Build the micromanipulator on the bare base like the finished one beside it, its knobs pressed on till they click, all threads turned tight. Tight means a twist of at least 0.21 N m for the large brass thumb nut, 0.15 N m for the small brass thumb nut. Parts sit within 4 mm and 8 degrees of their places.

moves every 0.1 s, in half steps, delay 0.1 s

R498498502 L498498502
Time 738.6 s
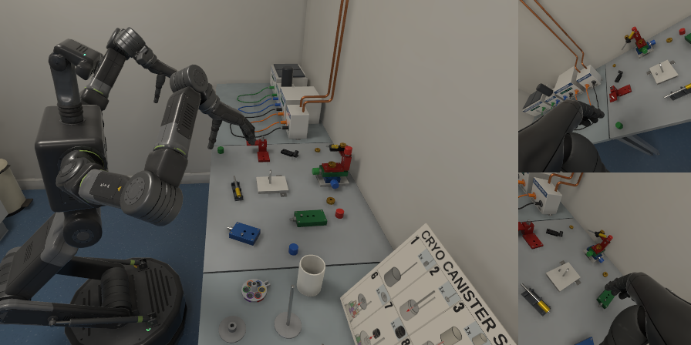C535 R481613458500600500592500539096t515488623i521606624m504606625r487607622l472604602e446604382 L424609530500600500408500460096t515512623i521394624m504394625r487393622l472396602e365576589

hold
Li501500500r500511501l500502501
Li502500500m501500500r500542494l502524507
Li502500500m502500500r502563467l506554496
Lr503550448l507560468
Ll505537455
Ll501510465
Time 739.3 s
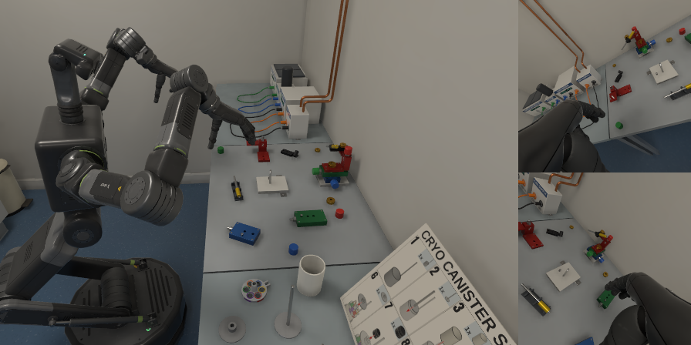C535 R481613459500600500592500539096t515488623i521606624m504606625r487607622l472604602e447604382 L424609530500600500408500460096t515512623i523395624m506394625r489458590l477451597e365576589

Ll500500486
Lr500499495l500499494
B501497498
Lr500500498 B503490494
R498498498 L498498498r500500499 B506480488
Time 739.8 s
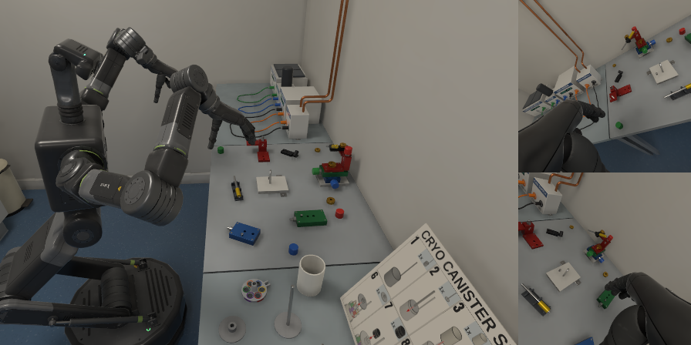C535 R481613458500600500592500539096t515488623i521606624m504606625r487607622l472604602e447604381 L424609530500600500408500460096t515512623i523394624m506394625r490460567l479461560e365577589

B509470482
B512460476
B514452471
B516445468
B517440465
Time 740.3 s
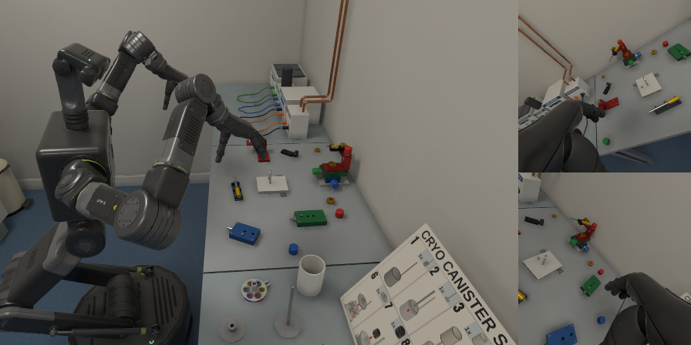C535 R491613436500600500595500533096t515488623i521606624m504606625r487607622l472604602e451605361 L439609512500600500406500467096t515512623i523394624m506394625r490460566l479461560e384576574

B517437463
B517437461
B518437462
B518438463
B516441465
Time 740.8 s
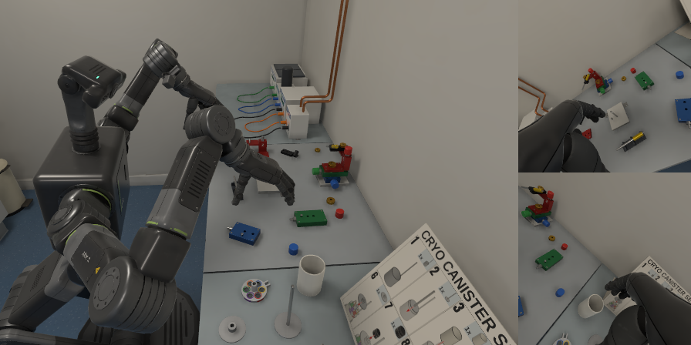C535 R505613390500600500598500520096t515488623i521606624m504606625r487607622l472604602e455604322 L463609472500600500402500480096t515512623i523394624m506394625r490460566l479461560e417576542

B514448468
B513455473
B511463478
B509472483
B506482489
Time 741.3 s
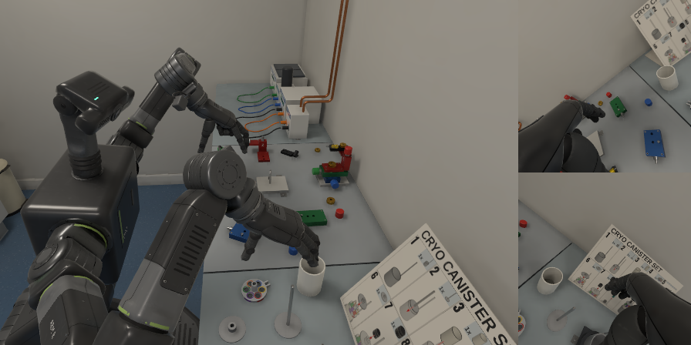C535 R511613354500600501600500510096t515488623i521606624m504606625r487607622l472604602e454604290 L478608440500600501401500490096t515512623i523394624m506394625r490460566l479461560e440577513

B503492495
hold
hold
hold
hold
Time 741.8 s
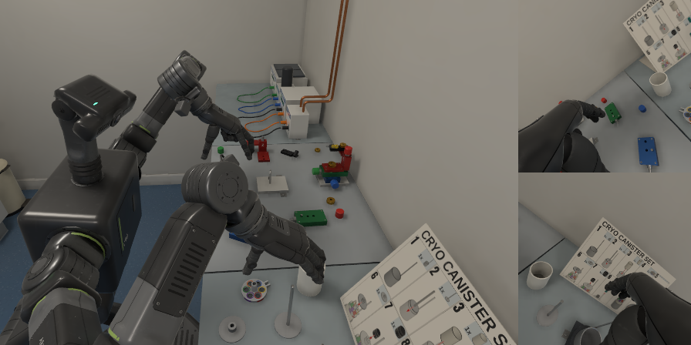C535 R512613346500600500600500507096t515488623i521606624m504606625r487607622l472604602e454604284 L481608433500600500400500493096t515512623i523394624m506394625r490460566l479461560e445577508

hold
hold
hold
hold
R479502491500494500500 L500514504500516500500t500498501i500505501m500502500
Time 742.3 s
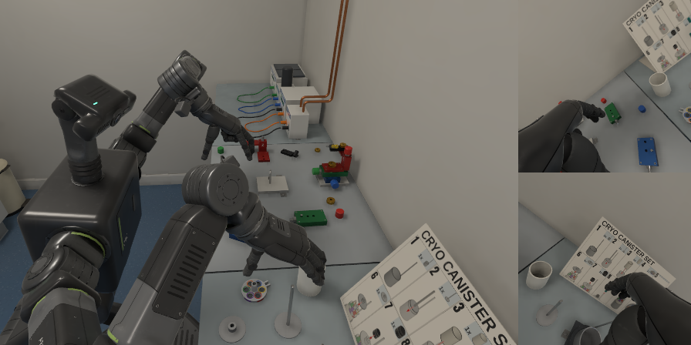C535 R512613345500600500600500507096t515488623i521606624m504606625r487607622l472604602e454604284 L482609432500600500400500493096t515512623i523394624m506394625r490460566l479461560e445576507

R457510475500486500500 L504534502500534500500t500493501i500511501m500508500
R436516460500480500500 L508552503500550500500t500489501i501513501m500512500
R425518455500476500500 L510558503500558498500t500488501i501505500m500512500
R432516458500478500500 L509562505498564500500t500495500i500504500m500505500
R447512470500482500500 L509564505498564500500i499500500m501500500e501574544
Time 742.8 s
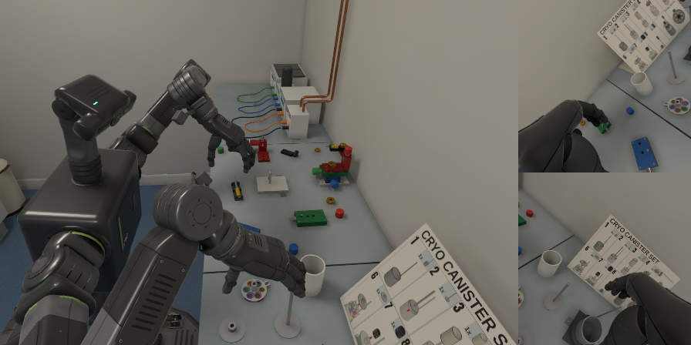C535 R501616338500600500598500519096t515488623i521606624m504606625r487607622l472604602e444611276 L483618432500600501403500523080t515501624i524407626m506406625r490460566l479461560e447587514

R472506485500490500500 L511564507498564500500t500490501i499506500m500505500r500500499l500500499e497572540
R488502497 L513566506500564498500t500498500i500501500m500502500r500499500l501500500e498568534
L513564506500564500500t500491500i500504500m500505500r500500499l500500499
L511566505500566500500t500503499i501498500m500499500r500500501l500500501
L511562505498566500500
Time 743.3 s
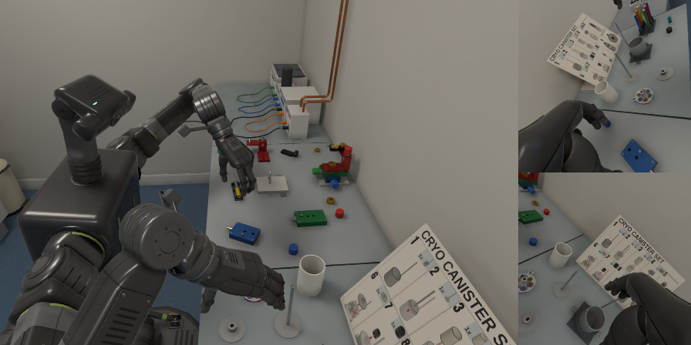C535 R494618334500600500596500527096t515488623i521606624m504606625r487607622l472604602e436615272 L486635433500600501430500571069t515494625i523411626m506410625r490460566l479461559e448605524

L511564505498564498500
L512564503500564498500
L512564503500564498500
L512564503500566500500e526544485
L512564503500566500500e529540479
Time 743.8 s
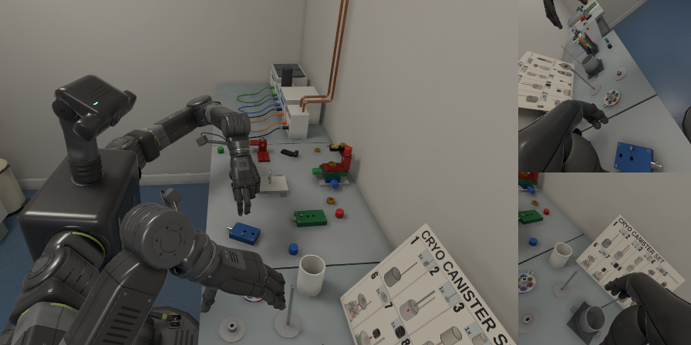C535 R494618334500600500596500527096t515488623i521606624m504606625r487607622l472604602e436615273 L490651434500600500479500598073t515497624i524409626m506409625r490460567l479461560e452620524

L510564503500564498500e531538473
L508562503500562498500
L505556505500550500500
L504546502500536500500
L500528502500518500500
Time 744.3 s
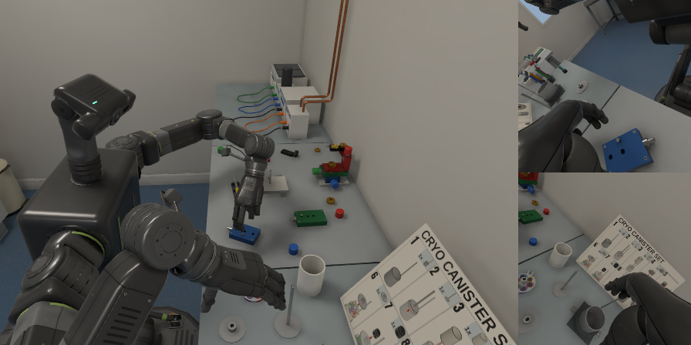C535 R494618334500600500596500527096t515488623i521606624m504606625r487607622l472604602e436614272 L492667434500600500531500595073t515497624i524409626m506409625r490460567l479461560e459630518

hold
hold
L498496502500500498500
hold
hold
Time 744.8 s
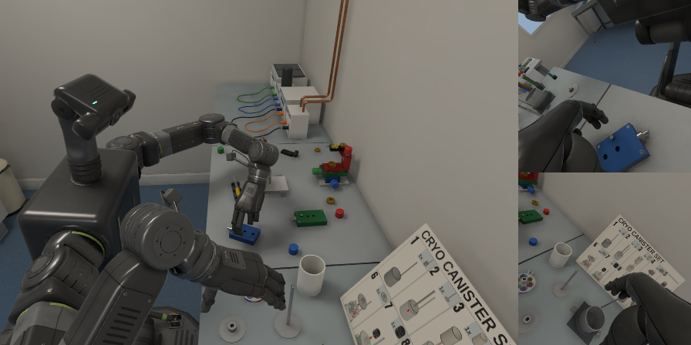C535 R494618334500600500596500527096t515488623i521606624m504606625r487607622l472604602e436614272 L492671434500600500539500592073t515497624i524409626m506409625r490460567l479461560e460632517

hold
R496496502 L498496502
hold
hold
L496498502
hold
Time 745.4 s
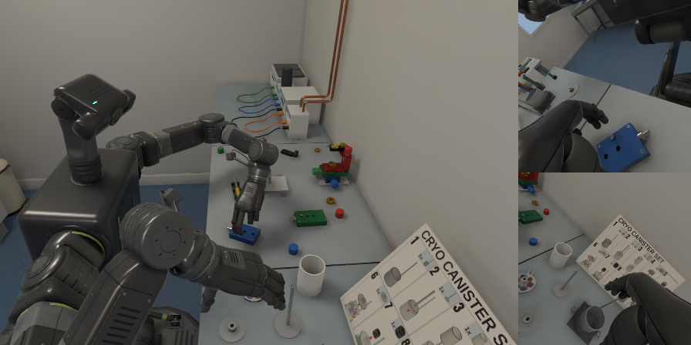C535 R494618334500600500596500527096t515488623i521606624m504606625r487607622l472604602e436614272 L493671434500600500539500592073t515497624i524409626m506409625r490460567l479461560e460632517

L498498502
L498512500
L498536498
L496554498
L498552500500500500500e498518500
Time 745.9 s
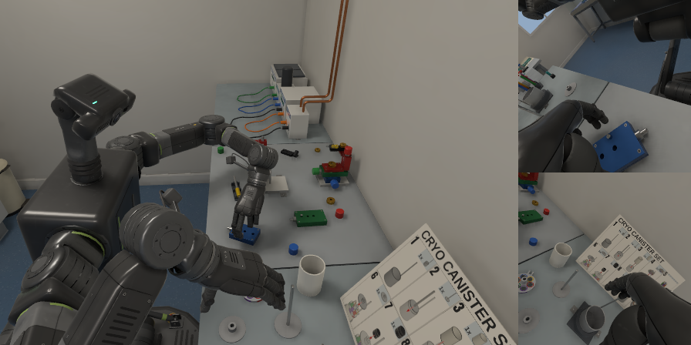C535 R494618334500600500596500527096t515488623i521606624m504606625r487607622l472604602e436614272 L492675434500600500539500592073t515497624i524409626m506409625r490460567l479461560e460633517

L498534502
L498514502
L498502502
hold
Lt500493500i500505500m500506500
Lt500487500i500510500m500511500
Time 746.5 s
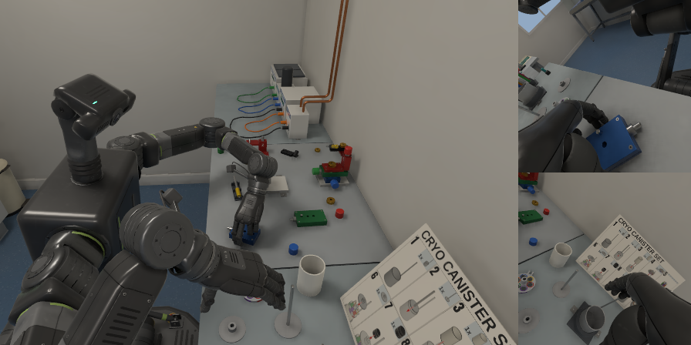C535 R494618334500600500596500527096t515488623i521606624m504606625r487607622l472604602e436614272 L492682434500600500539500592073t515497624i524409626m506409625r490460567l479461560e460636517

Lt500487500i500511500m500512500
Lt500495500i500511500m500507500
Lt500501500i499500500m500501500
Lt500491500i499502500m500504499r500500498l500500498
Lt501480498i499506499m500507498r500500497
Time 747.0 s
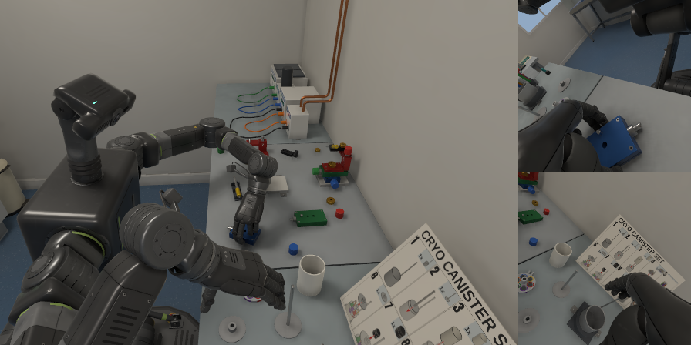C535 R494618334500600500596500527096t515488623i521606624m504606625r487607622l472604602e436614272 L492682434500600500539500592056t515490624i524419626m506419626r490460567l479461560e460636517

Lt502475496i499510499m500510498r500500497l501500497
Lm500511498r500500497
Lt501476495i499512498m500513497r500500497l501499497
Lt501476496r500500497
Lr500500497l500500498
Lr500500497l500500498
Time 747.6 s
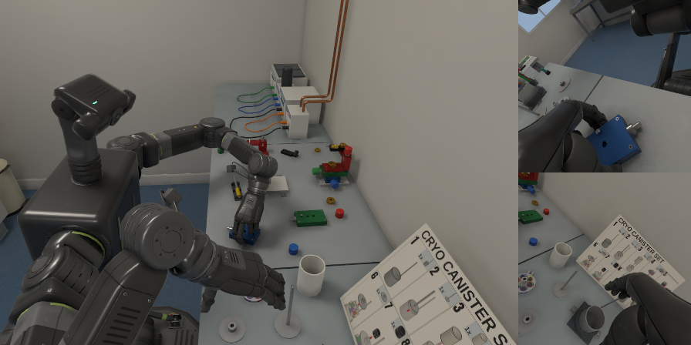C535 R494618334500600500596500527096t515488623i521606624m504606625r487607622l472604602e436614272 L492682434500600500539500592053t515487624i523419625m506419625r490460561l479460555e460636517

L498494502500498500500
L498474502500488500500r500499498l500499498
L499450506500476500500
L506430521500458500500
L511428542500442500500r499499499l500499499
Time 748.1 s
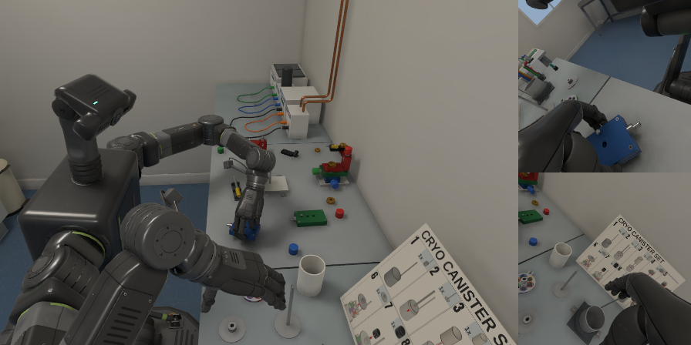C535 R494618334500600500596500527096t515488623i521606624m504606625r487607622l472604602e436614272 L493676435500600500528500596053t515487624i523419625m507419625r491459558l479459552e458634518

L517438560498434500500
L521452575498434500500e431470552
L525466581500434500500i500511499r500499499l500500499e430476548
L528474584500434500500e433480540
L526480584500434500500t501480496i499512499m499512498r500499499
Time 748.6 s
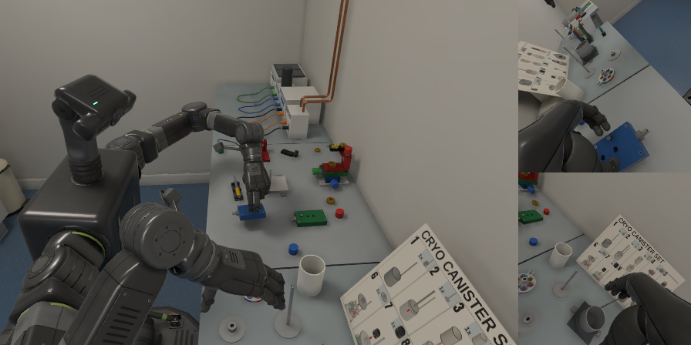C535 R494618334500600500596500527096t515488623i521606624m504606625r487607622l472604602e436615273 L498663451500600500472500596028t516471622i523427624m506428623r490458557l478458551e444627530

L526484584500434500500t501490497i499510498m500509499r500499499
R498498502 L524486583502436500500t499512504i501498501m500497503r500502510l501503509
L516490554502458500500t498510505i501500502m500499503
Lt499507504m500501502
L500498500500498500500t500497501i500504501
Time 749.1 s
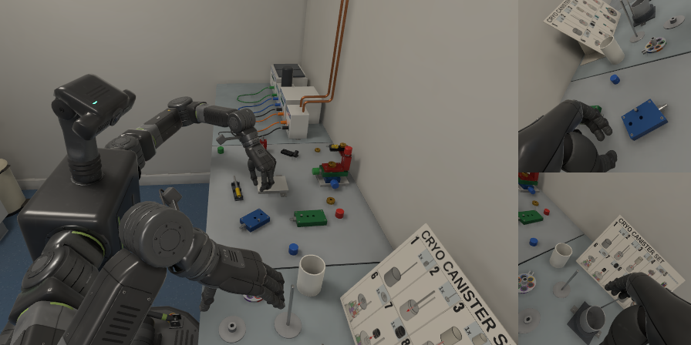C535 R494618334500600500596500527096t515488623i521606624m504606625r487607622l472604602e436614273 L504660469500600500431500573022t515470624i524433625m506433625r490460565l479462559e430625537

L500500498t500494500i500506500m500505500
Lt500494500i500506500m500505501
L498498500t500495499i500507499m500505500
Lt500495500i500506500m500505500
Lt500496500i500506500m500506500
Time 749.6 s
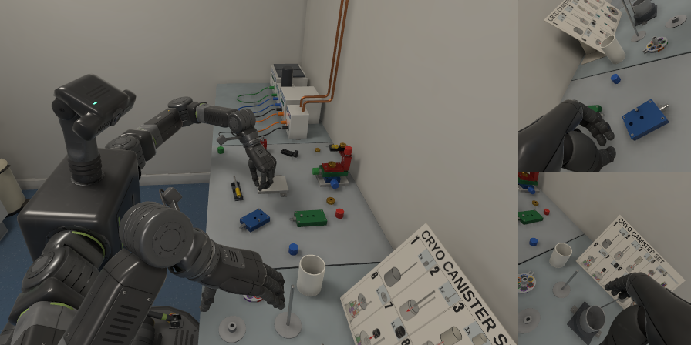C535 R494618334500600500596500527096t515488623i521606624m504606625r487607622l472604602e436614273 L504660469500600500431500573006t515462624i524442625m506441626r490460566l479461560e430625537

Lt500501500i500501500m501500500
L496504483500502500500t500510500i500492500m500492500
L491512459500504500500t500516500i500484500m500486500
L486522428500508500500t500518500i500482500m500483500
L482530409500510500500t500518500i500482500m500483500
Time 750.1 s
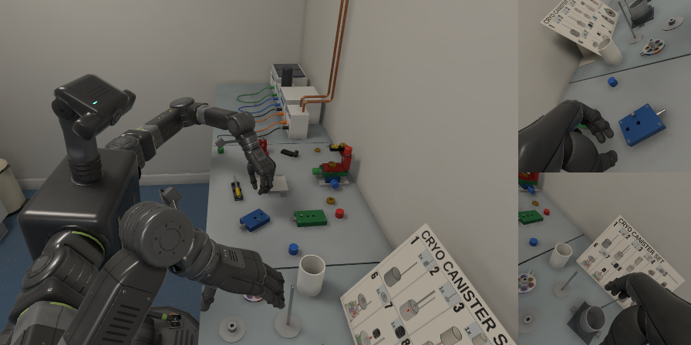C535 R494618334500600500596500527096t515488623i521606624m504606625r487607622l472604602e436614273 L503662463500600500433500574023t515472625i524434626m506434626r490460566l479461560e432625536

L485540422500508500500t500518500i500483500m500483500
L490544450500506500500t500517500i500484500m500484500
L492534479
hold
hold
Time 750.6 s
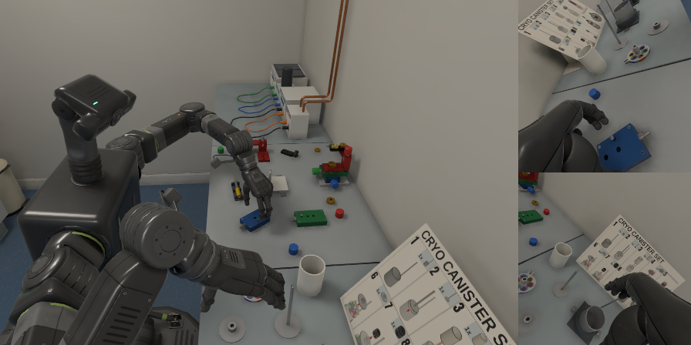C535 R494618334500600500596500527096t515488623i521606624m504606625r487607622l472604602e436614273 L500671449500600500437500578071t515496625i524410626m507410626r490460566l479461560e441628532

hold
L500498500
L500506500
L500528500500502498500
L500548500e498512502
L500552502
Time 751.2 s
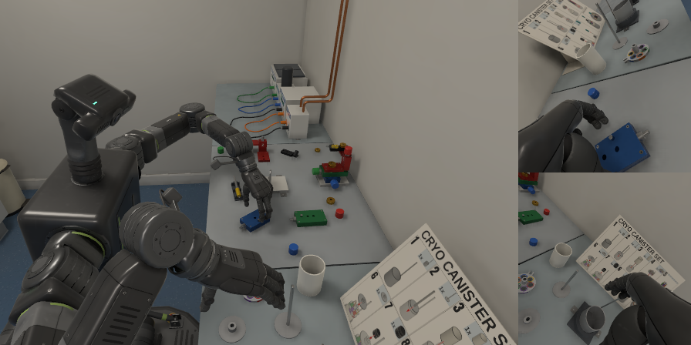C535 R494618334500600500596500527096t515488623i521606624m504606625r487607622l472604602e436614273 L500673449500600500437500578073t515497625i524410626m507409626r490460566l479461560e441629532

L500538502
L498520502
hold
hold
Lt500497500i500502500m500504500
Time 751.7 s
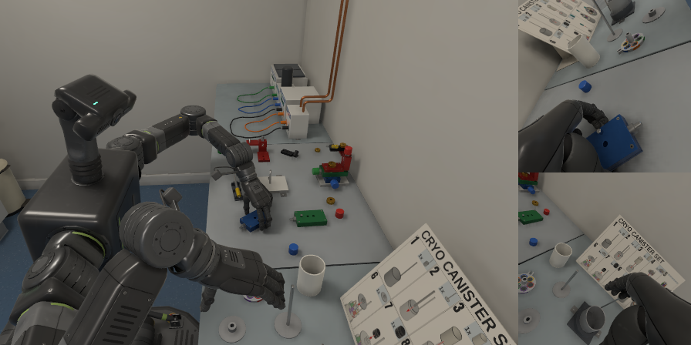C535 R494618334500600500596500527096t515488623i521606624m504606625r487607622l472604602e436615273 L501682449500600500437500578073t515497625i524410626m507409626r490460566l479461560e440632532

Lt500491500i500508500m500509500
Lt500489500i500511500m500512500
Lt500490500i500510500m500511500
Lt500492500i500504500m500501500
Lt500495500i500501500m500502499
Lt500486498i499505499m500507498r500500497l500499498
